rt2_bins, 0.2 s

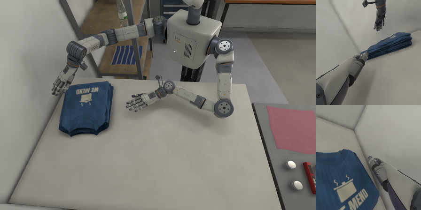R 712 -373 947, 4 -2 -100, 96 -26 5, 30, tips 55 104 74, 27 143 97, 4 154 102, -17 145 97, -40 123 85. L 531 -60 805, 41 -40 -82, -78 30 -54, 29, tips 55 -104 75, 27 -141 100, 5 -153 102, -18 -144 97, -40 -122 85. Base. Camera 891 364 1641, -43 -33 -84, -58 81 -2

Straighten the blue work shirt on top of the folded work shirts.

0 131 133 115 123 115 105 177 128 128 128 128 128 128 128 128 128 128 128 128 128 128 128 128 128 128 128 128 128 179 128 128 128 128 128 128 128 128 128 128 128 128 128 128 128 128 128 128
